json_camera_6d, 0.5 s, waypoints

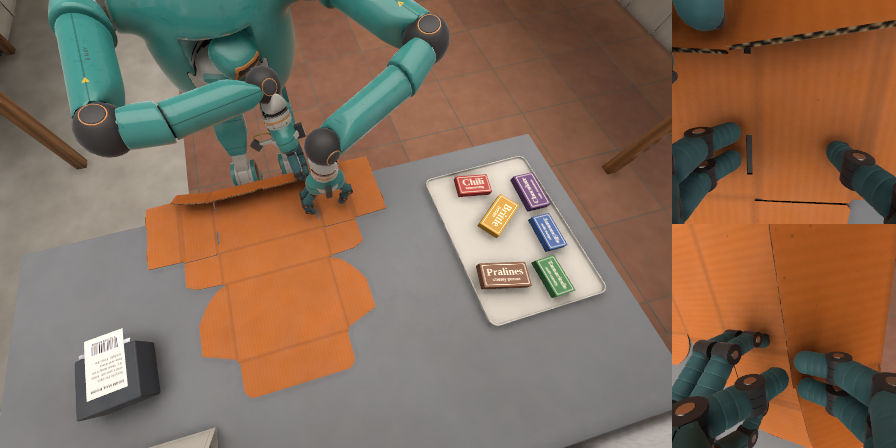R -86 -121 801, 28 71 65, -15 -64 76, 5, tips 0 -6 138, 12 15 141, -12 17 143. L -25 -55 825, 0 40 91, 97 -24 10, 63, tips 0 41 146, 12 -40 147, -12 -40 147. Base. Camera 753, -1 -40 -92
{"right": {"position": [-0.086, -0.121, 0.801], "rotation": [-0.949, 0.309, 0.067, -0.153, -0.636, 0.756], "gripper": 0.005, "thumb": [0.000, -0.006, 0.138], "index": [0.012, 0.015, 0.141], "middle": [-0.012, 0.017, 0.143]}, "left": {"position": [-0.025, -0.055, 0.825], "rotation": [-0.260, -0.882, 0.392, 0.966, -0.240, 0.101], "gripper": 0.063, "thumb": [0.000, 0.041, 0.146], "index": [0.012, -0.040, 0.147], "middle": [-0.012, -0.040, 0.147]}, "base": [0.000, 0.000, 0.000]}

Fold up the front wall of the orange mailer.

{"right": {"position": [-0.097, -0.165, 0.811], "rotation": [-0.957, 0.290, 0.007, -0.220, -0.741, 0.634], "gripper": 0.020, "thumb": [0.000, -0.010, 0.145], "index": [0.012, 0.031, 0.146], "middle": [-0.012, 0.023, 0.147]}, "left": {"position": [-0.023, -0.052, 0.836], "rotation": [-0.255, -0.887, 0.384, 0.967, -0.235, 0.100], "gripper": 0.068, "thumb": [0.000, 0.042, 0.146], "index": [0.012, -0.042, 0.147], "middle": [-0.012, -0.043, 0.147]}, "base": [0.000, 0.000, 0.000]}
